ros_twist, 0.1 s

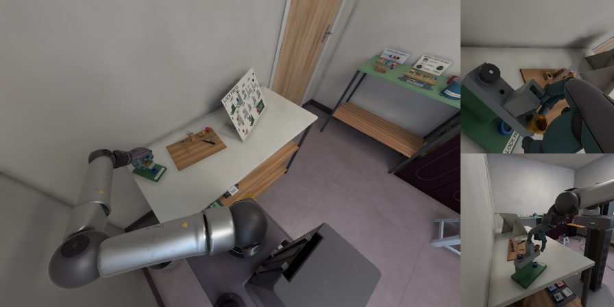R 612 130 121, -5 -11 -99, 57 -82 6, 38, tips 15 21 124, 24 74 125, 6 73 125, -10 40 66, -21 39 60. Base. Camera -1 108 805, 46 -39 -80, -65 -76 0

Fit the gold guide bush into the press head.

twist: {linear: {x: -0.014, y: -0.001, z: 0.026}, angular: {x: 0.21, y: -0.08, z: 0.13}}
gripper: {position: 0.038}
thumb: {thumb_x: 0.000, thumb_y: 0.000, thumb_z: 0.000}
index: {index_x: 0.000, index_y: 0.000, index_z: 0.000}
middle: {middle_x: 0.000, middle_y: 0.000, middle_z: 0.000}
ring: {ring_x: 0.000, ring_y: 0.000, ring_z: 0.000}
little: {little_x: 0.000, little_y: 0.000, little_z: 0.000}
cmd_vel: {linear: {x: 0.000, y: 0.000}, angular: {z: 0.00}}
